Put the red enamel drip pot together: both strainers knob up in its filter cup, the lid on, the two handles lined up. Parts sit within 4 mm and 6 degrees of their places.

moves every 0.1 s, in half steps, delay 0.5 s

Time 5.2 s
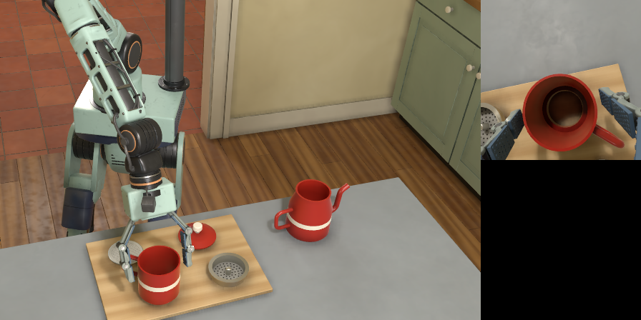C536 R471750494517591463409500458112e415635576

R500500500500500500490
R500500500500500500490
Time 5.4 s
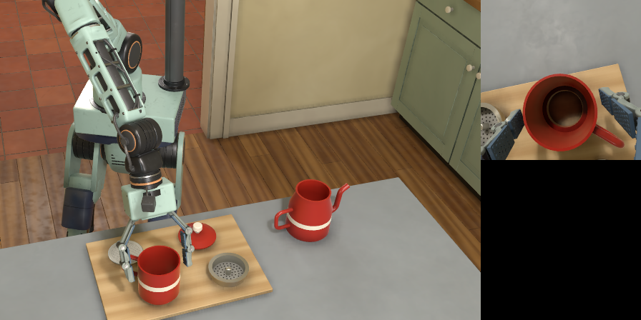C536 R471750494517591463409500458106e415635576

R500500500500500500490
hold
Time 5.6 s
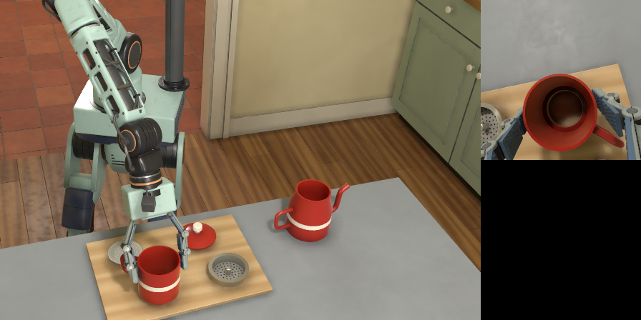C536 R471750494517591463409500458087e415635576

hold
hold
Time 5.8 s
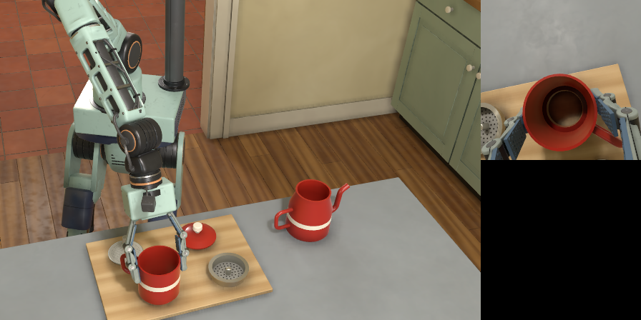C536 R471750494517591463409500458087e415635576

hold
R501478501
R507454504
R526438519
R546436535
R565448550
R575460557
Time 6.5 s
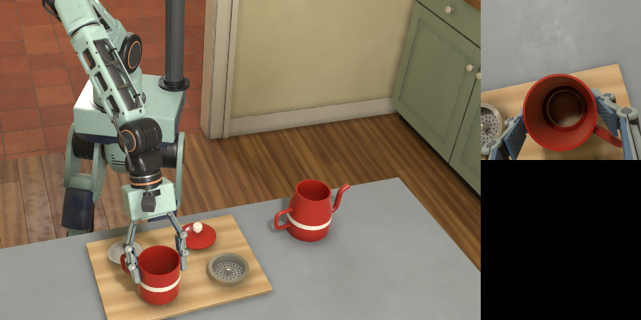C536 R471749494517591463409500459087e415634577

R581466560
R581466560
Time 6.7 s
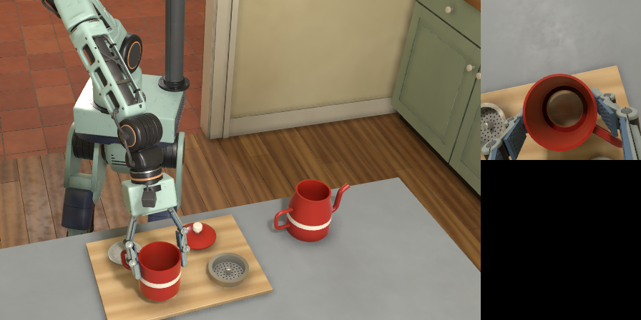C536 R473742495517591463409500458087e415631580

R578468560
R578468560
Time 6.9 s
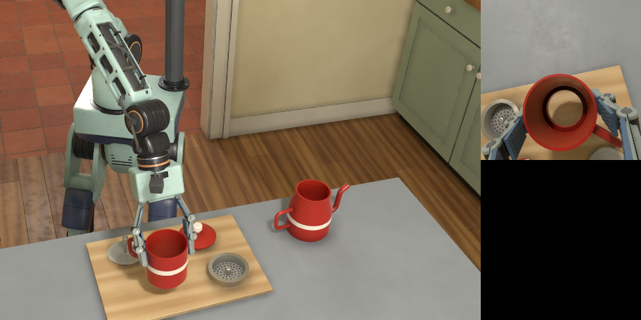C536 R478737499517591462409500459087e418628584

R578466560
R580466558
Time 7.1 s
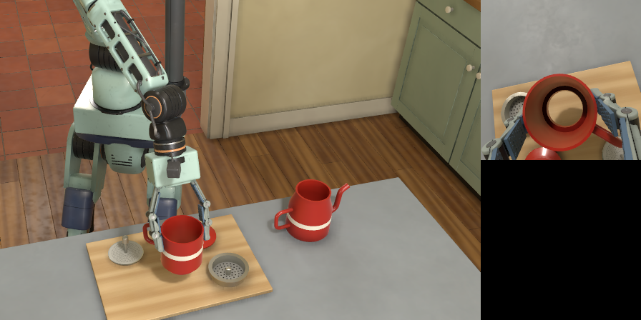C536 R487733505517591463409500459087e423625588

R580468558500492500500
R575472557501484501500
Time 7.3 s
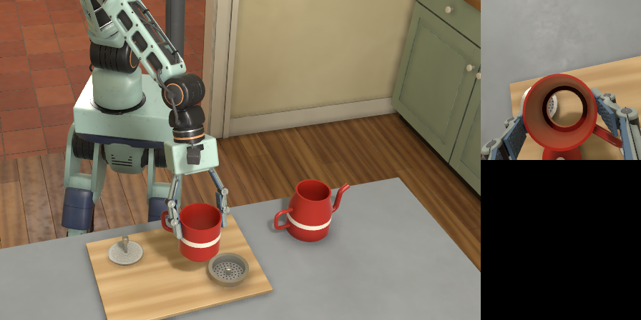C536 R497729513517591463409500459087e427623590

R565476550500474503500
R554484539500466503500
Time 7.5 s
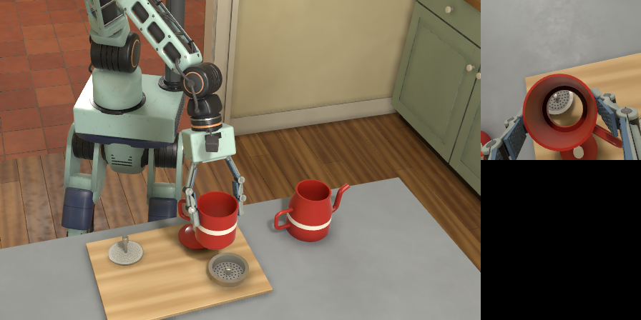C536 R504726518517591463409500459087e431621593

R542492531501464501500
R533494523501464501500
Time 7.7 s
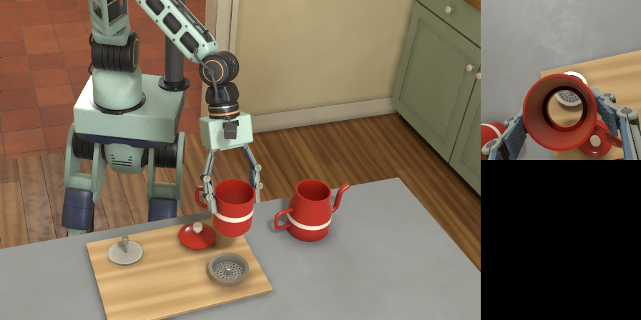C536 R512722525517591463409500458087e435621595

R528496520500464503500
R523498519500464503500
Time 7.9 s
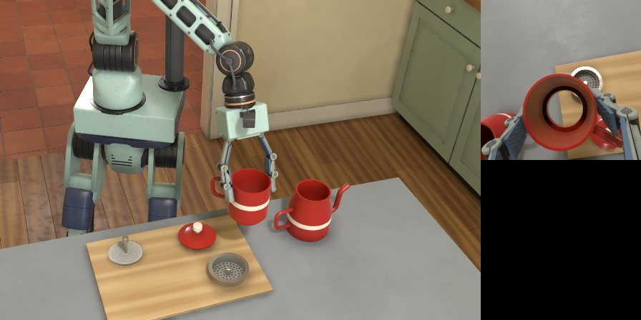C536 R521719531519591464413499452087e437621595

R522498518500464503500
R519498515500466503500
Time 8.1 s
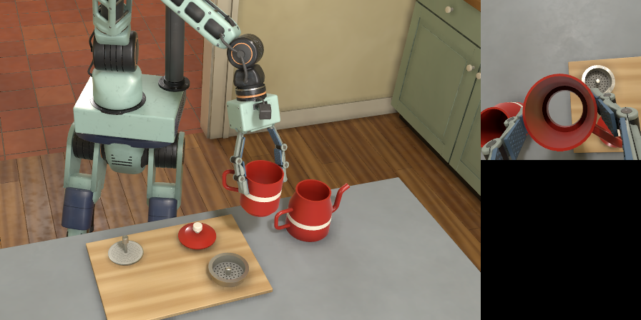C536 R527718535523592468422498438087e437622593

R517500514500466503500
R516502512500468503500e488524464
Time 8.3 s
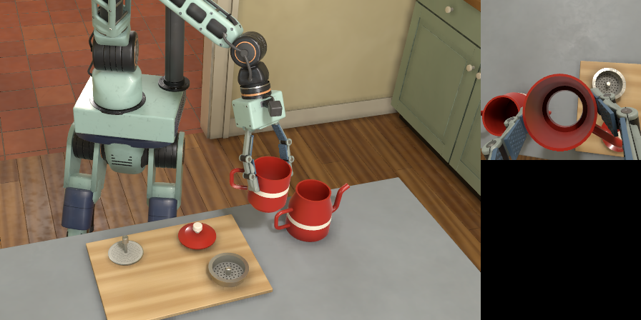C536 R530718538526592471431497428087e436623591

R512500508501476501500e488526464
R506500505500486500500e489520473
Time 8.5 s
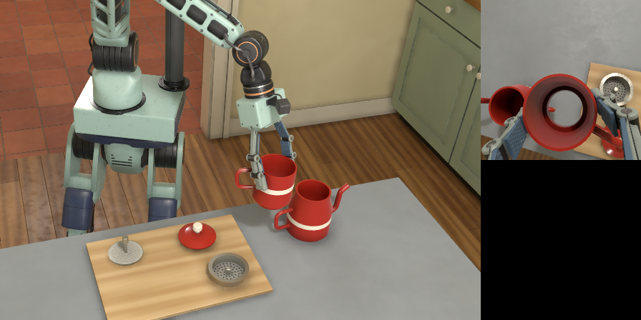C536 R532718540529592475441496419087e435624588

R503500503500492500500
hold
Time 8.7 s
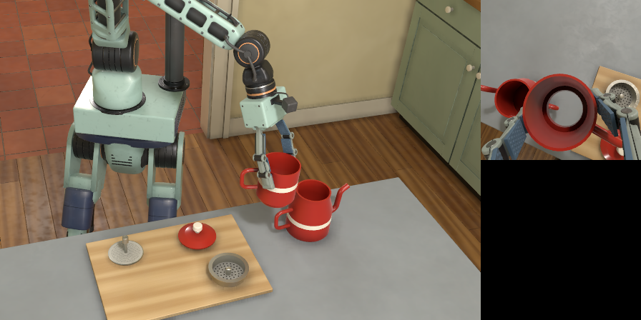C536 R534718541530593478449496414087e434626585

R500498500
hold
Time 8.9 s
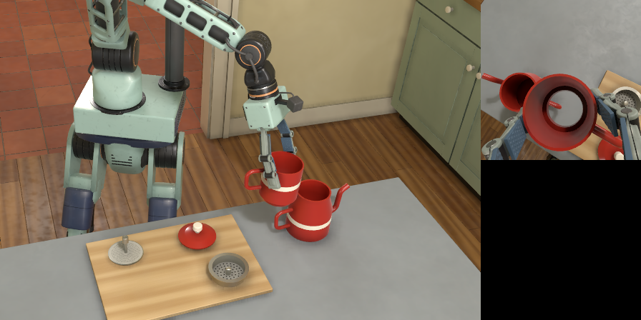C536 R535718542531593481460495409087e433629581

R503498503
R520500514500498500500e512508490
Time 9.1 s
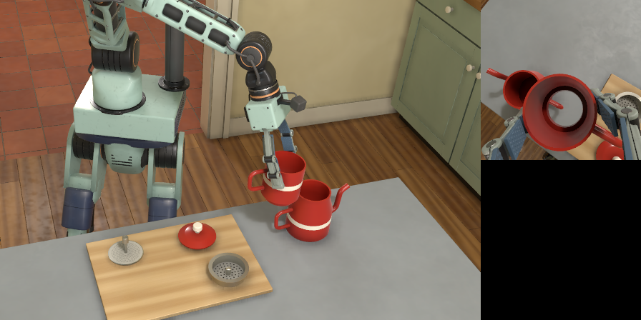C536 R536718542532593483464495407087e432631579

R540502524499496501500e525518479
R559504536499494501500
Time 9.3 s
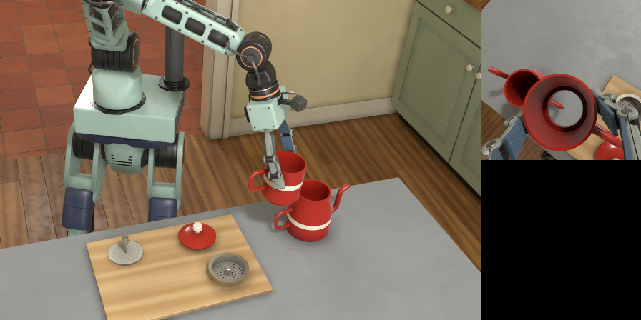C536 R536718542532593483465496407087e432631579

R568506542500494500500
R568506542501494499500
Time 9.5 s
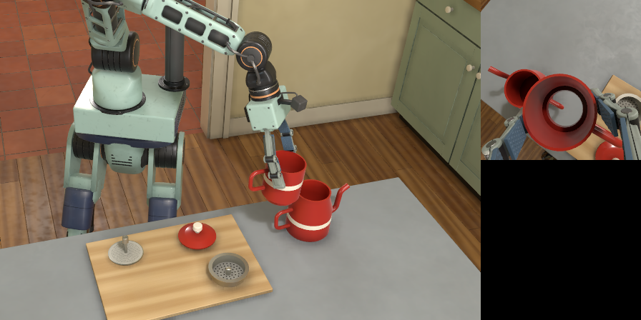C536 R536718543532593483464496407087e432631579

R561510538
R542516526499496499500
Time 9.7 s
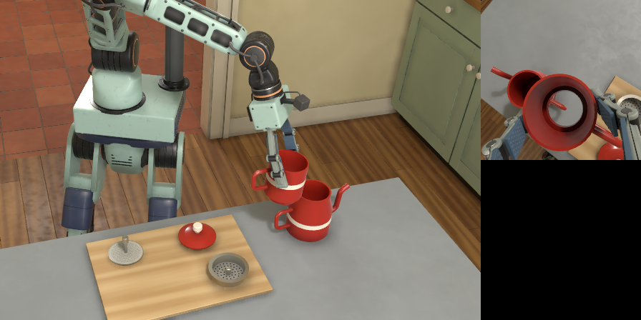C536 R542718546532593484466495406087e435633577

R523520513499498499500
R504520504501500496500
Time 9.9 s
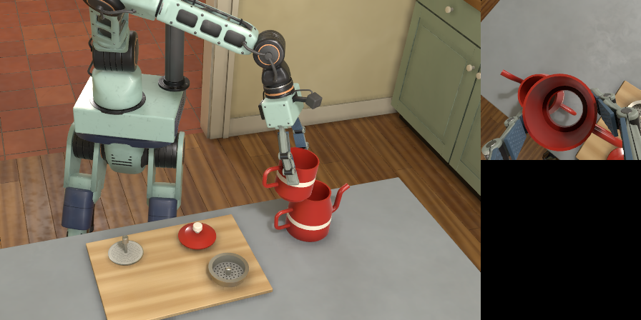C536 R548719549532593484468495405087e441634576

R496514499504500493500
R491512497505500491500
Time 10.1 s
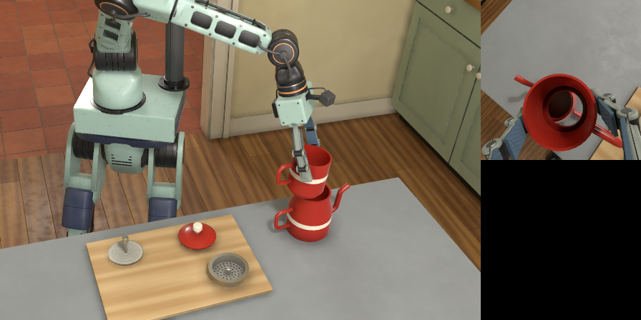C536 R556720554532593485470496405087e446636575

R494510497505500491500
R499506499
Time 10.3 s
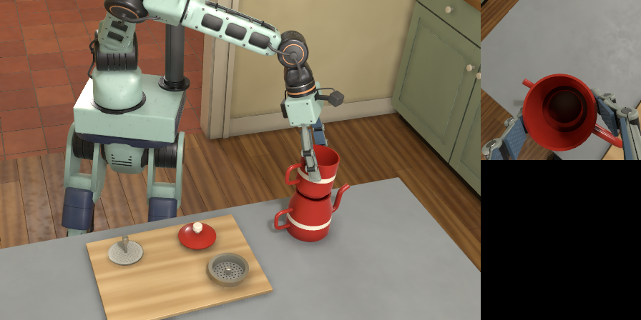C536 R557723555533593485470495405087e449637575

hold
hold
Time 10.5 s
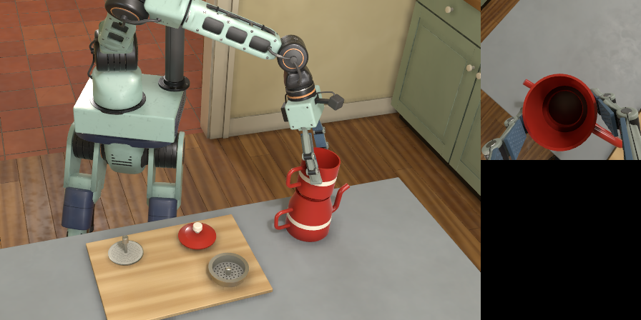C536 R557724555535593486470497405087e448637574

hold
R499502499500500500521
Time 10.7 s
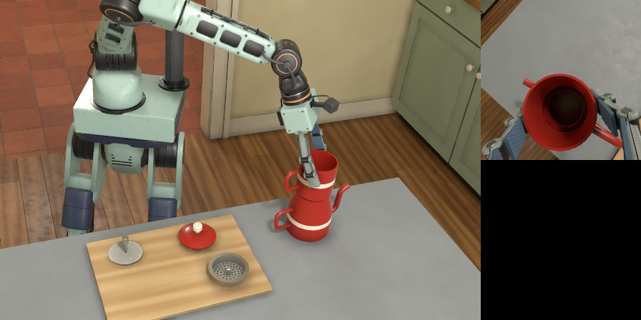C536 R556726555538592488470500405087e445638573

hold
hold
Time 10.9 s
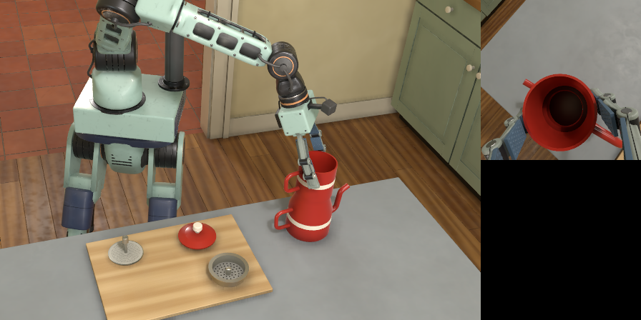C536 R556726555539591488470500405087e445638573

hold
R500496500
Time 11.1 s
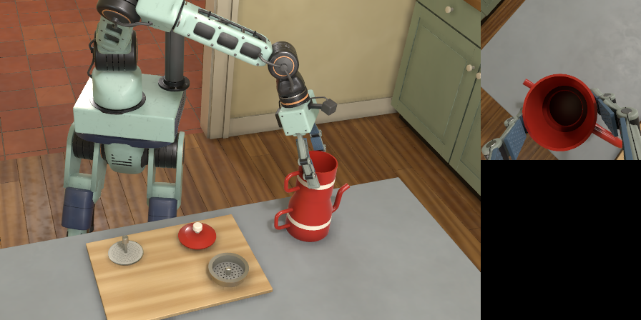C536 R556726555539591488470500405087e445638573

R500476500
R499452499
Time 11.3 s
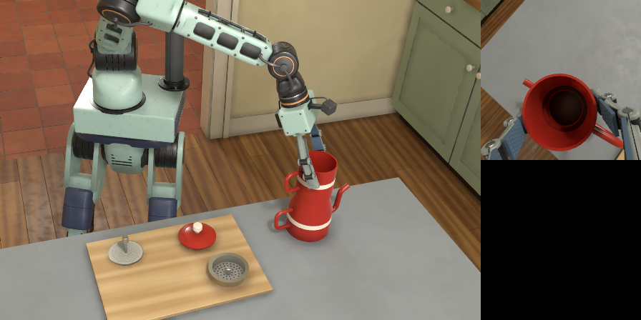C536 R556726555538591488470500405098e445638573

R486436498
R469432492
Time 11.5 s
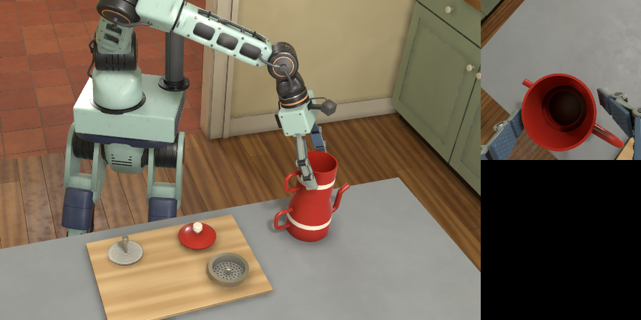C536 R556726555539591488470500405108e445638573

R439460484501502501500
R413496476501506501460e424492502
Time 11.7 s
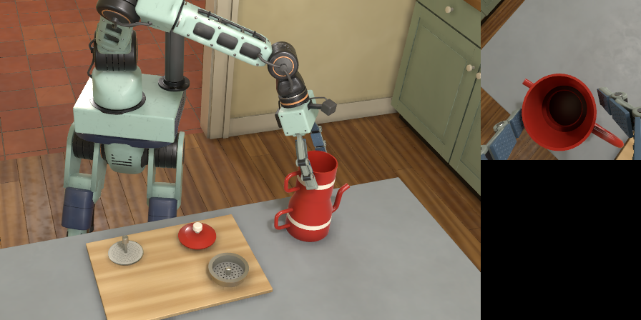C536 R556724555539591488470500405108e445637573

R400520472503514503460
R399526473506522503460
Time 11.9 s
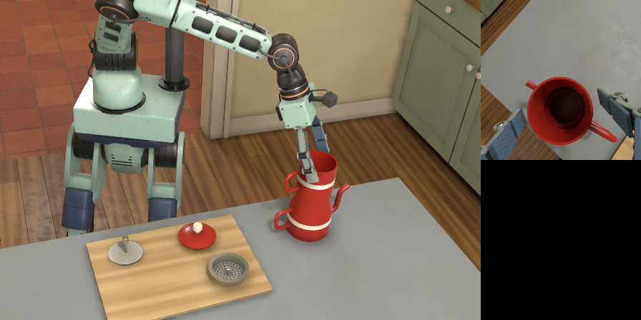C536 R555717555539591488470500405108e443635575

R402530476507530504460
R407532476507534507460
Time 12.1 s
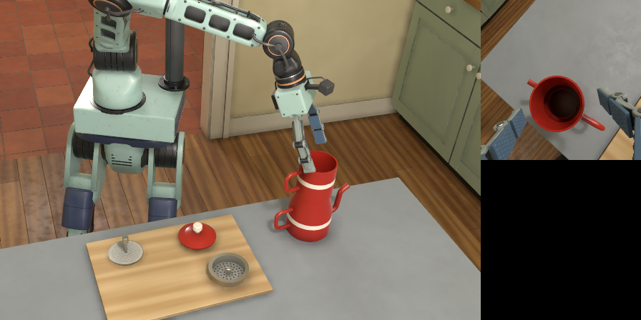C536 R549712553538592488469500405108e437633577

R410534476507534507460
R407534476507536507464
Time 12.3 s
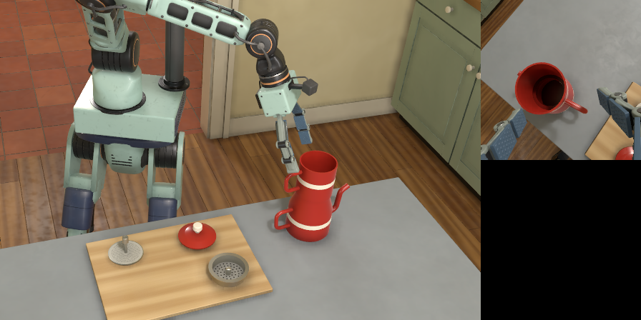C536 R535714549537592486463501407094e428632577

R407532476507536507500
R410532476507536507500
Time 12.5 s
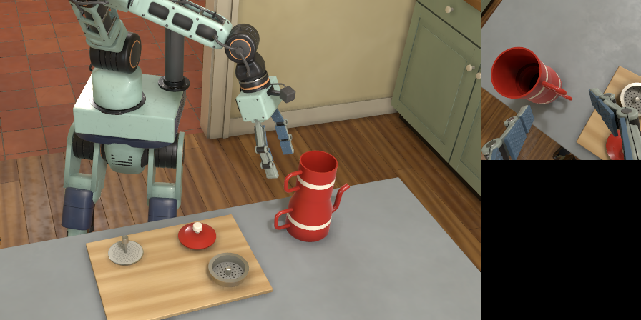C536 R525718547534593484452503412069e421630581

R410532476507534507500
R407532476507536507500
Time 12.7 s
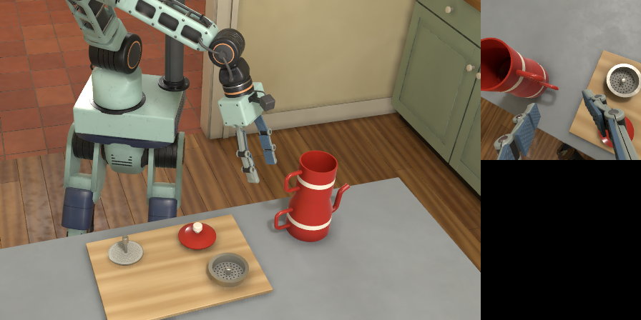C536 R518720545531594483444504417063e417628584

R410532479507536507500
R410532476507536507500
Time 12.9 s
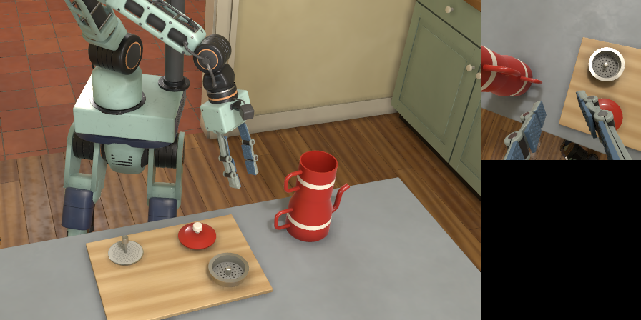C536 R508724542527595482433505426037e414626588

R410532476507534507500
R410532476507534507500
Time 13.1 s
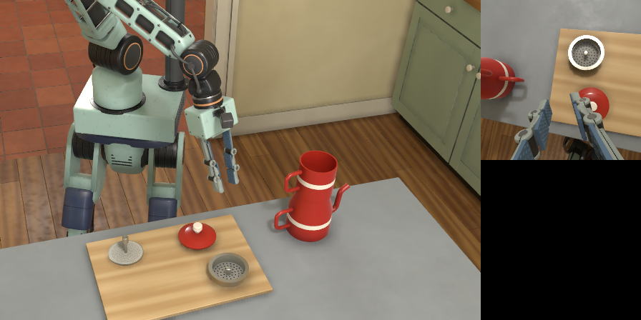C536 R498727539522596481424505436032e411625591

R409532477504536507500
R412530477504536507500
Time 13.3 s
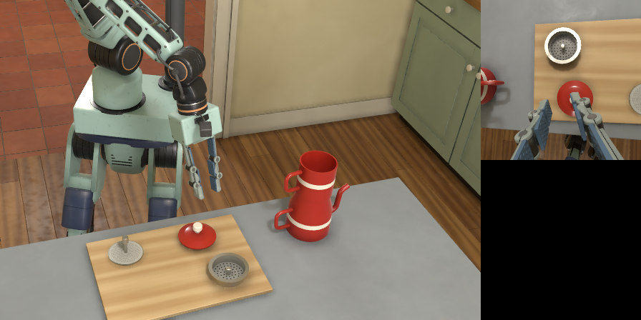C536 R488731537518597481416505447032e410624593

R416528479506534505500
R422528478506530505500
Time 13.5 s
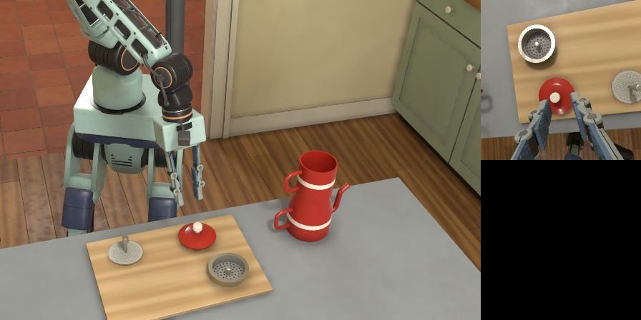C536 R476735534512598482408505461032e408624594

R436524484506524505500
R460514490503516503500
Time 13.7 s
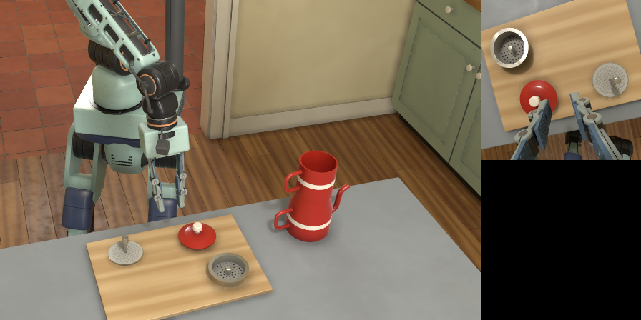C536 R468738532509598482404503471032e407624595

R480506495500508503500
hold
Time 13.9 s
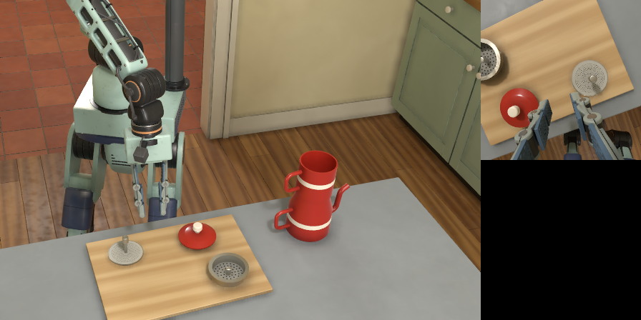C536 R457742529504599484401502486032e405624595

hold
R501514490
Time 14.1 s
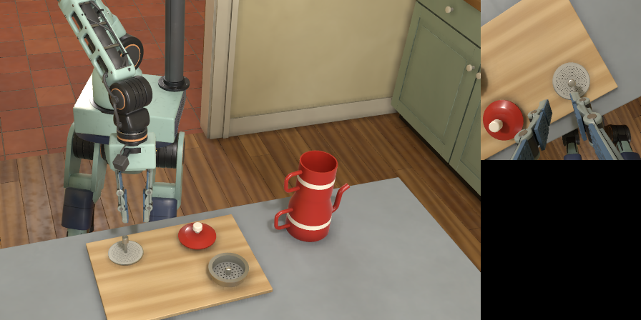C536 R452744527502599486400501493032e404625594

R501528479
R503538476
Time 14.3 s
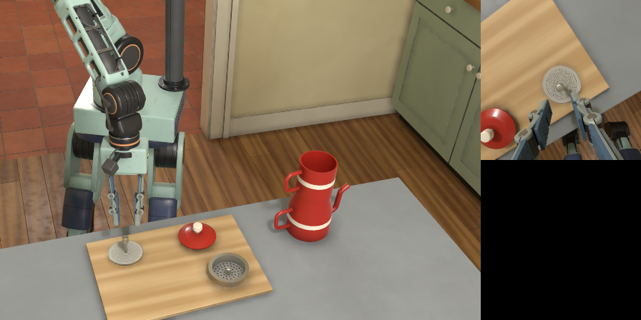C536 R449745527501599486400501497032e404625593

R504540481
R502536489
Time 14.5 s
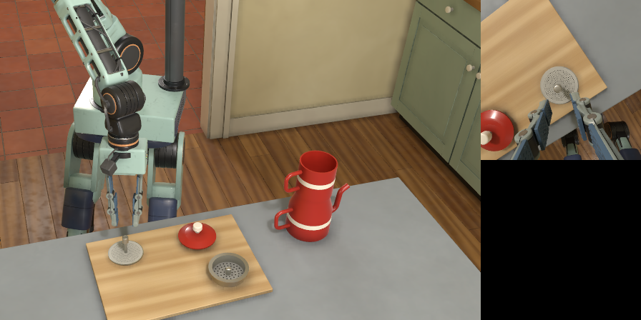C536 R449745527501599486400500497032e404625593

R500528494
R499514499
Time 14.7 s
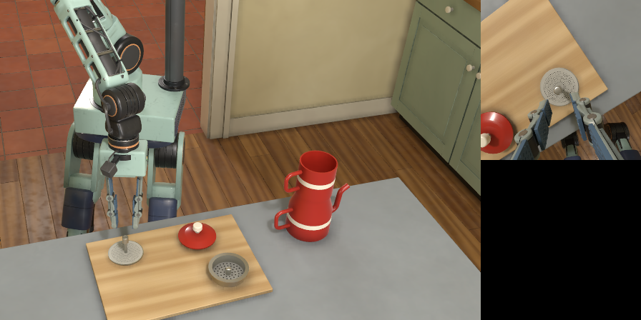C536 R449748525500599486400500496032e404627590

hold
hold
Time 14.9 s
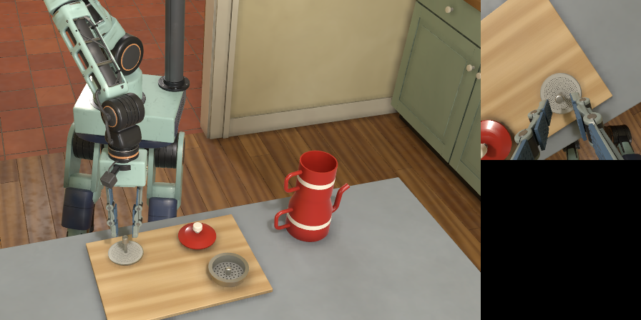C536 R450753522500599486400500496032e404630586

R500500500500500500468
hold
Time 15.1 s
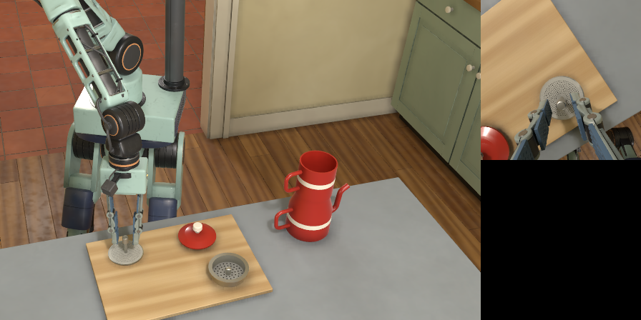C536 R449756522500599486400500496032e404632584

hold
hold
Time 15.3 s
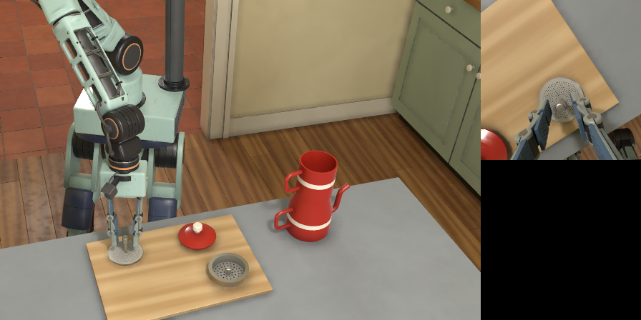C536 R449756522500599486400500496032e404632584

hold
hold
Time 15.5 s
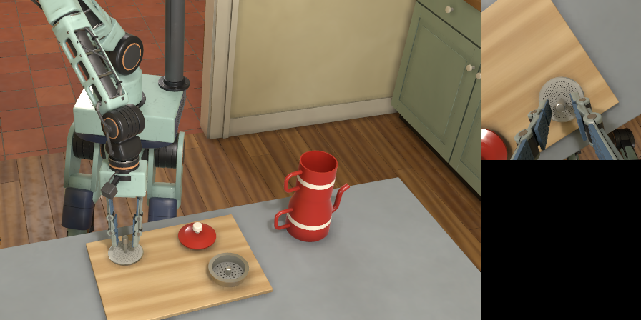C536 R449756522500599486400500496031e404632584

hold
hold
